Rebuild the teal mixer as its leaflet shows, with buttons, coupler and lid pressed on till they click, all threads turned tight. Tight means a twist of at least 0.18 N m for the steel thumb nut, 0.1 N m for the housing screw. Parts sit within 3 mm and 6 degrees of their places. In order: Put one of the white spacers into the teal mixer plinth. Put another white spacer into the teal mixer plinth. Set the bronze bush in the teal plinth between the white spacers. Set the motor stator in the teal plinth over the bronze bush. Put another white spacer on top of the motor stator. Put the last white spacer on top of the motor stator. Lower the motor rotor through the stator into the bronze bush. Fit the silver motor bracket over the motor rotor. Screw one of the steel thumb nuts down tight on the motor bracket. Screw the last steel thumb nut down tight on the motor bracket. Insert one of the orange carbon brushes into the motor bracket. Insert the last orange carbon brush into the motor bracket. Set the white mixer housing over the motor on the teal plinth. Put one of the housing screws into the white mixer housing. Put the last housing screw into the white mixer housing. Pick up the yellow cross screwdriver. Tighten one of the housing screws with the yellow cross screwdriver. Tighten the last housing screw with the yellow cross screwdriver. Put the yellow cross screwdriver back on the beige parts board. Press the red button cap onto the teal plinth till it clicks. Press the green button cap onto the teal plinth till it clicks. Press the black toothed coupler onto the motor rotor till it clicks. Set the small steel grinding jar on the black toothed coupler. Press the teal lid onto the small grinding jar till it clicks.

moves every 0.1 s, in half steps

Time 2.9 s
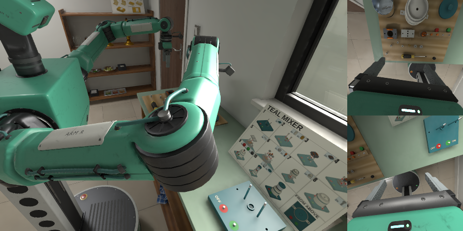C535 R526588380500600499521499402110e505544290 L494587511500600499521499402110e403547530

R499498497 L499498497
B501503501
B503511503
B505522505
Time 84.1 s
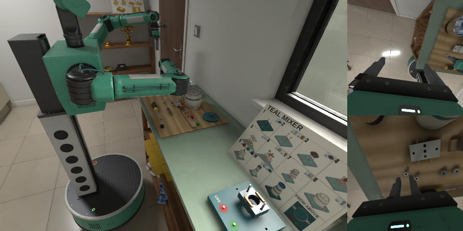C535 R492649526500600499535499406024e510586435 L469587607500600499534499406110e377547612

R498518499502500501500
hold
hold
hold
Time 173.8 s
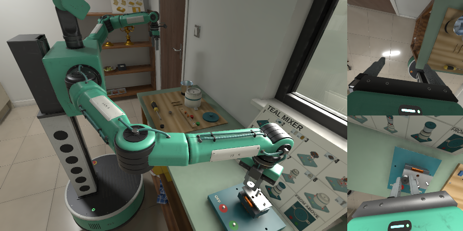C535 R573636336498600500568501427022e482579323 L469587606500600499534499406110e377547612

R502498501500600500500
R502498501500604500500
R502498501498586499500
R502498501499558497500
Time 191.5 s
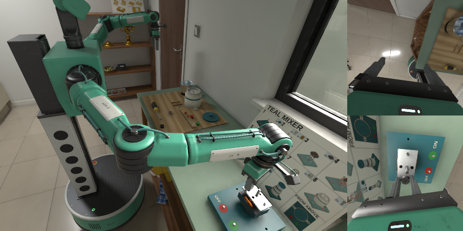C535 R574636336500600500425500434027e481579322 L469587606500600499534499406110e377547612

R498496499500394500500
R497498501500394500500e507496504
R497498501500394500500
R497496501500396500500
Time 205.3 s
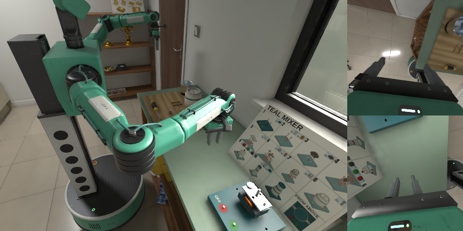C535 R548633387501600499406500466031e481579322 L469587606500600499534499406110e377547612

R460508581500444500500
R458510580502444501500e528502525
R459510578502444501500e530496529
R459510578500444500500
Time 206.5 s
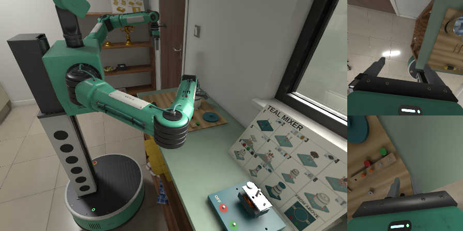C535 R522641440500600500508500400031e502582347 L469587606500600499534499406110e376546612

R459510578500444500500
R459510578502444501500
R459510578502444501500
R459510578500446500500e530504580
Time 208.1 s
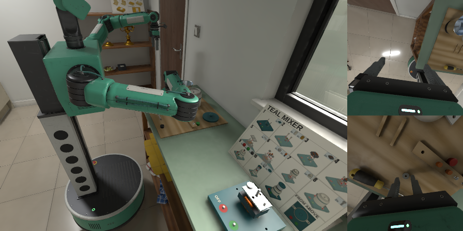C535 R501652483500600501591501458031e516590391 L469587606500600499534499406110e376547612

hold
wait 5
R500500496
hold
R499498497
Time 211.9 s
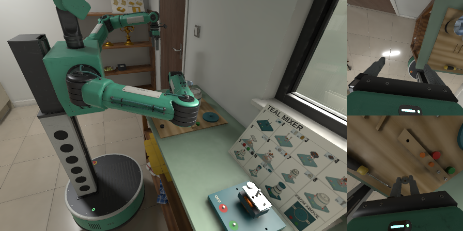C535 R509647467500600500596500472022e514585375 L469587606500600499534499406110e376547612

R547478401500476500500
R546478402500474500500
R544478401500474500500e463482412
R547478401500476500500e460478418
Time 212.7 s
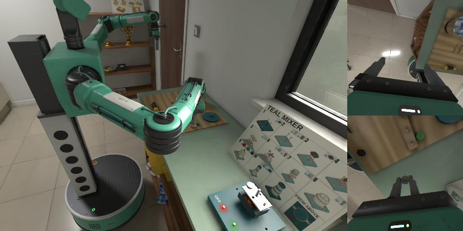C535 R529638424499600500599501511022e496579337 L469587606500600499534499406110e377548612

R545478400498476499500e458488450
R546478402498476499500e461486456
R546478402500474500500e463490462
R544480401500474500500
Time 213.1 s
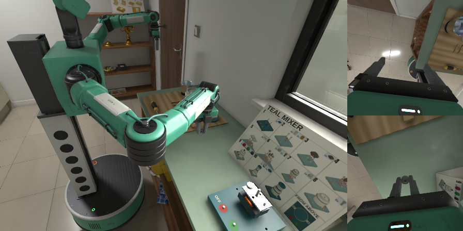C535 R540634402499600500596501530022e486577326 L469587606500600499534499406110e376547612

R544478401498474499500
R544478403498474499500
R545476404501474498500
R546478402501476498500
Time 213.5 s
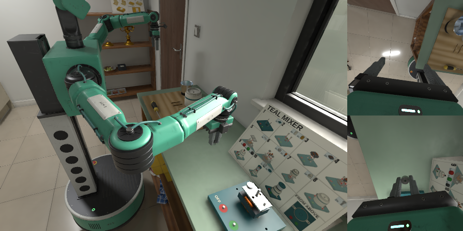C535 R550629380499600500588501548022e479577321 L469587606500600499534499406110e377547612

R544478401498476499500
R544478401498474499500
R545478404498474499500e500490500 Le503498499
R545478404498474499500
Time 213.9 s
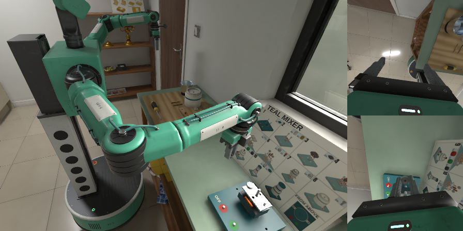C535 R561625358499600499577501564022e477576319 L469587606500600499534499406110e376547612

R544476403498474499500
R544478403501476498500
R545480404499474497500
R545486404498472499500
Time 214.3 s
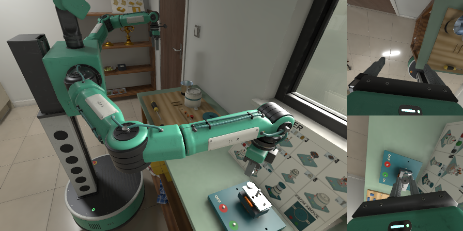C535 R571621337500600500563501577022e480575321 L469587606500600499534499406110e377547612

R543496410498474499500e535490533
R534524432498482499500
R521548457498490499500
R510550480
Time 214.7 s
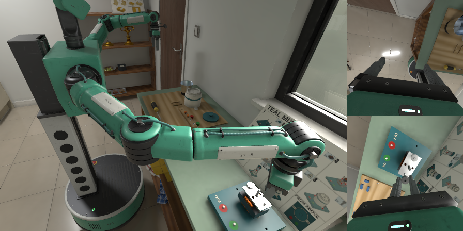C535 R579626321499600500552501586022e486575327 L469587606500600499534499406110e377547612

R503536495499498497500
R497516501
R497502501
R497498501
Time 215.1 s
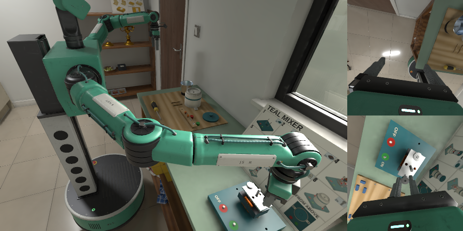C535 R579631320500600499551500586022e486577327 L469587606500600499534499406110e376547612

hold
hold
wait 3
R496496503
R496496504
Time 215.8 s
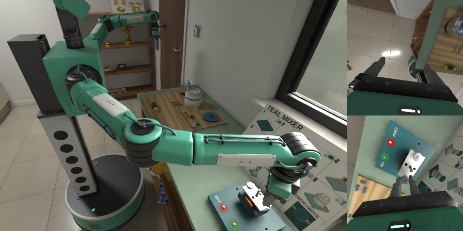C535 R579631320500600499551501586022e486577327 L469587606500600499534499406110e377547612

R496496503
hold
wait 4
R497498501
R500502500
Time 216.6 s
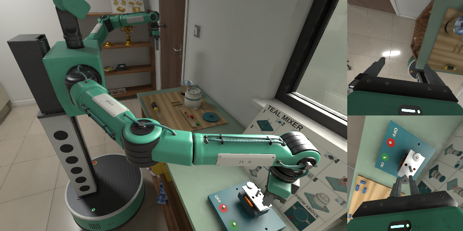C535 R579631321500600499551501586022e486577326 L469587606500600499534499406110e377547612

R500506500500502500500
R498508499
R498508499
R498506499
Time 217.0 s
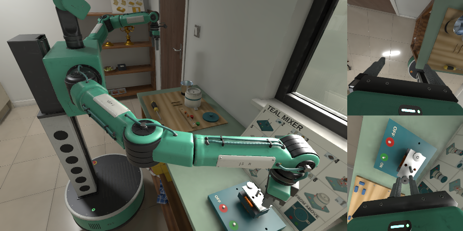C535 R579633320500600499552501586022e486577327 L469587606500600499534499406110e377547612

R497506501
R497508501
R497510501
R497506501
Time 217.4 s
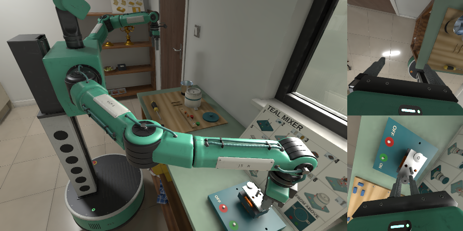C535 R579635320500600499552501586022e486578327 L469587606500600499534499406110e377547612

R497498501
hold
hold
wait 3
R499498502500544500500
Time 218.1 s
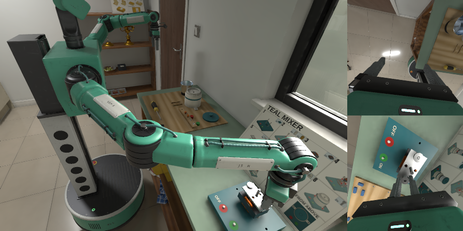C535 R579635320500600499556501583022e486578327 L469587606500600499534499406110e377547612

R499498502500588500500
R499498502500604500500
R497498501500600500500
R497498501500576500500
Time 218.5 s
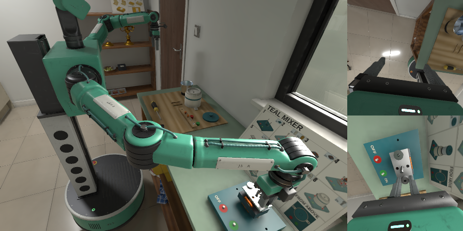C535 R579635320500600499597500524022e486579327 L469587606500600499534499406110e377547612

R497498501500550500500e504496504
R497498501500538500500
R497498501500534500500
R497498501500534500500
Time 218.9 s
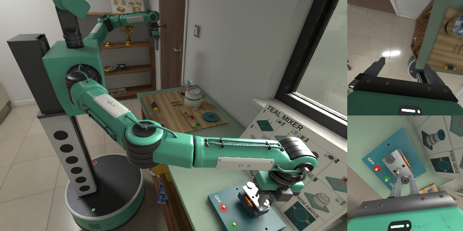C535 R579635320500600499600500494022e486579327 L469587606500600499534499406110e376546612

R497498501500540500500
R497498501500564500500
R497498501500590500500
R497498501500602500500e504496504
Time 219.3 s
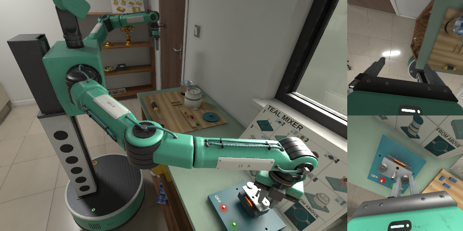C535 R580635320500600499582500443022e486579327 L469587606500600499534499406110e376546612

R497498501500600500500
R497498501500576500500
R496498503500550500500
R496498503500536500500
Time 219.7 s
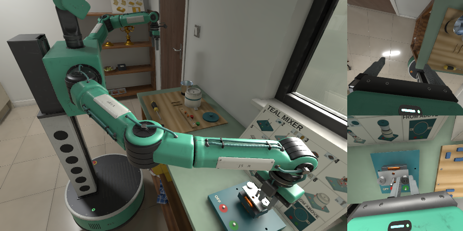C535 R580635320500600499542499409022e487579327 L469587606500600499534499406110e376546612

R496498503500534500500
R496498503500534500500
R496498503500540500500
R496498503500564500500
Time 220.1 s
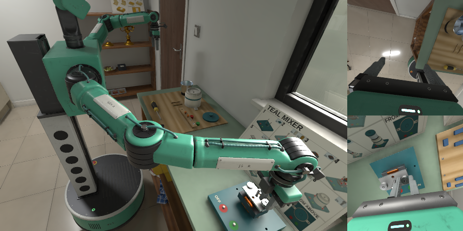C535 R580635320500600499512499401022e487579327 L469587606500600499534499406110e376546612

R496498503500590500500e503496504
R496498503501602498500
R496498503501600498500
R496498503502576501500
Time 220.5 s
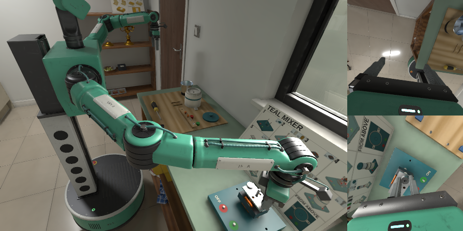C535 R580635320500600499443499418022e486579327 L469587606500600499534499406110e377547612

R496498503502550501500
R496498503500536500500
R496498503500534500500
R496498503500534500500
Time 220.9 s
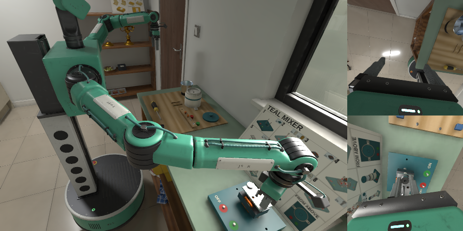C535 R580635320500600499422499438022e486579327 L469587606500600499534499406110e377547612

R496498503500538500500e503496504
R496498503500564500500
R496498503503592499500
R496498503503602499500
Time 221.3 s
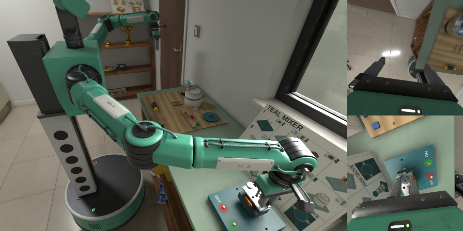C535 R579635320500600499401500489022e486579327 L469587606500600499534499406110e377547612

R496498503500604500500e503498504
R498498504500606500500
R498498504500602500500
R498498504500576500500
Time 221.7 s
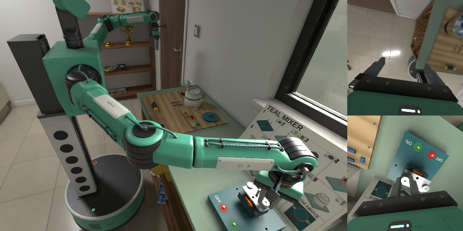C535 R579635320500600499420501560022e486579327 L469587606500600499534499406110e377547612

R498498504501548498500
R498498504501536498500
R498498504500534500500
R498498504500534500500e504494504
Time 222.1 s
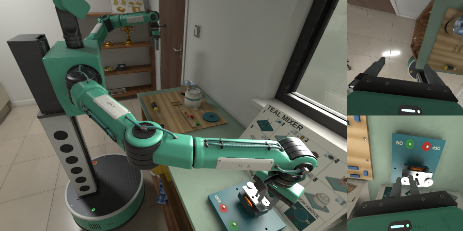C535 R579635320500600499441501581022e486579327 L469587606500600499534499406110e377547612

R498498504501532498500
R498498504501520498500
hold
hold
R497496501500500500500
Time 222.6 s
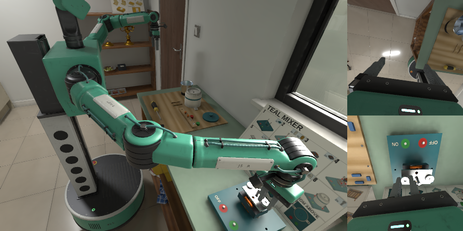C535 R579635320500600499452501588022e486578327 L469587606500600499534499406110e377547612

hold
hold
hold
R497498501500500500505
hold
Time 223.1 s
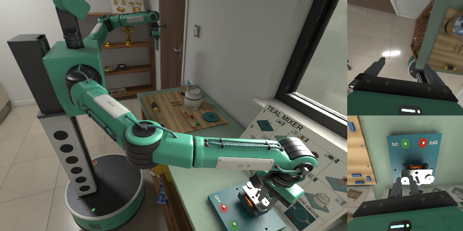C535 R579635320500600499452501588023e486578327 L469587606500600499534499406110e377547612

hold
R497496501
R497496501500496500500
R497498501500462500500
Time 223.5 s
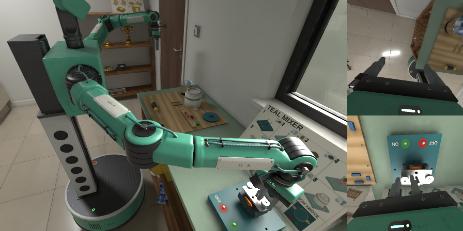C535 R579635320500600499447501585027e486578327 L469587606500600499534499406110e376547612

R499498502500420500500
R497498501500400500500
R497498501500396500500
R497498501500394500500e507496504
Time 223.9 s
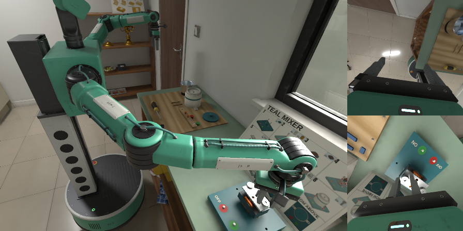C535 R579636320500600499403500526027e486579327 L469587606500600499534499406110e377547612

R497498501499394502500
R497496501499396502500
R497496501500396500500
R498496499500394500500
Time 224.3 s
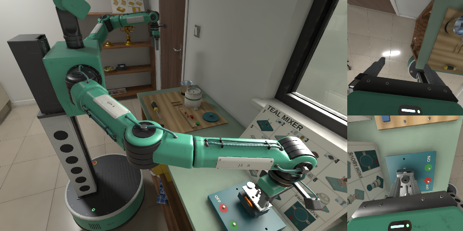C535 R579635320500600499414499449027e486579327 L469587606500600499534499406110e377547612

R496498498499394502500e506496505
R497498501499396502500
R497496501500394500500
R497498501500394500500
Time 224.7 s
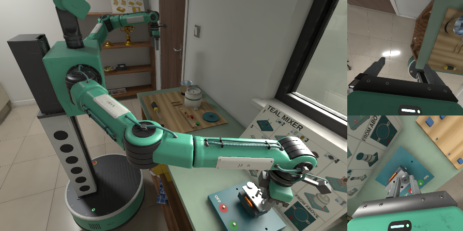C535 R579635320500600498478498402027e486579327 L469587606500600499534499406110e377547612

R497498501499396502500
R497498501499396502500e506496505
R497496501500394500500
R497496501500394500500
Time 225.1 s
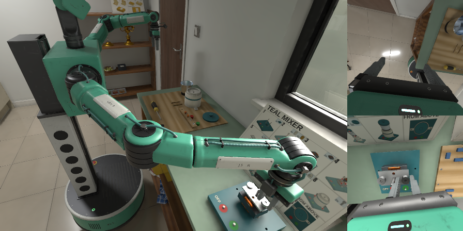C535 R579635320500600498555499416027e486578327 L469587606500600499534499406110e377547612

R498496499500394500500
R498498499500394500500
R497498501500396500500e505496503
R497498501499396502500
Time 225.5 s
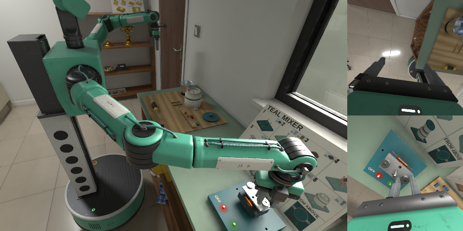C535 R579635320500600499598500481027e486579327 L469587606500600499534499406110e377547612

R497496501498394499500
R497496501500394500500
R498496499500394500500
R497498501500396500500e504496504 Le504500500
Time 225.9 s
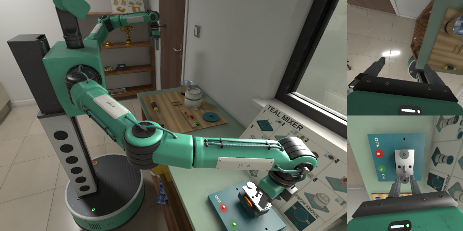C535 R580635320500600499581500558027e486579327 L469587606500600499534499406110e377547612

R497498501500398500500
R497496501500430500500
hold
R497498501498496499500
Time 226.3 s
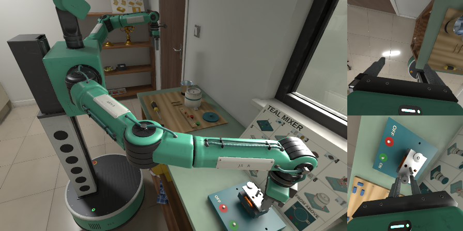C535 R580635320500600499551501586027e486578327 L469587606500600499534499406110e377547612

R497498501498500499493
R498496499500500500500
R499496502500502500500
R499496502501536498500
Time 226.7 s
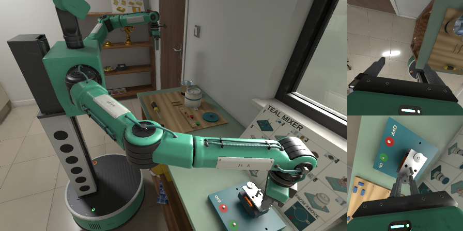C535 R579635320500600499555501584022e486578327 L469587606500600499534499406110e377547612

R499496502501580498500
R497496501501602498500
R497496501500606500500e504496504
R497496501500606500500
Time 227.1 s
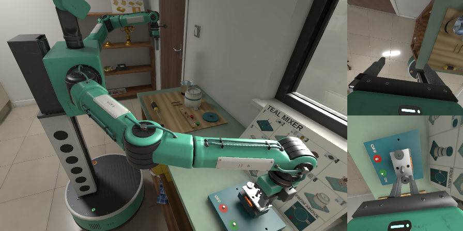C535 R579635320500600499597500523022e486579327 L469587606500600499534499406110e377547612

R497496501501604498500
R497496501501606498500
R497498501500604500500e508496506
R497498501500582500500
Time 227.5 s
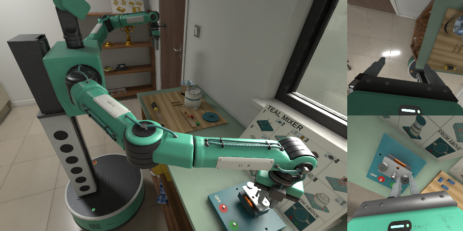C535 R580635320500600499586499449022e486578327 L469587606500600499534499406110e377547612

R497498501500552500500
R497498501500538500500
R497498501500536500500
R497498501500534500500
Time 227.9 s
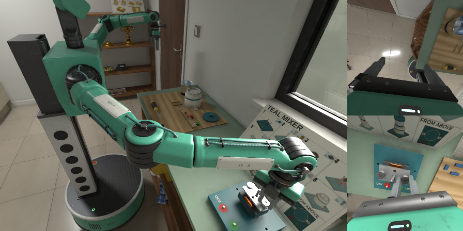C535 R580635320500600499566499425022e486578327 L469587606500600499534499406110e377547612

R497498501500536500500
R497498501500558500500
R497498501501586498500
R497498501501602498500
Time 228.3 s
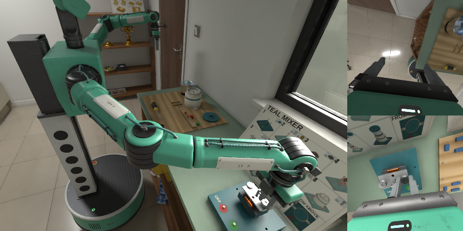C535 R580635320500600499520499402022e486579327 L469587606500600499534499406110e377547612

R497498501500606500500e504494504
R496498503500606500500
R496498503500604500500
R496498503500604500500
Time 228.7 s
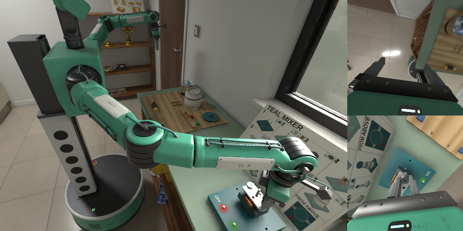C535 R580635320500600498443498418022e487578327 L469587606500600499534499406110e377547612

R496498503500606500500
R496498503501606498500
R496498503501604498500e504496502
R496498503500582500500
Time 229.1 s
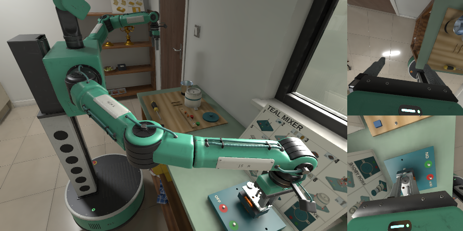C535 R580636320500600499402499482022e486579327 L469587606500600499534499406110e377547612

R496498503500552500500
R496498503500538500500
R496498503501534498500
R496498503501534498500
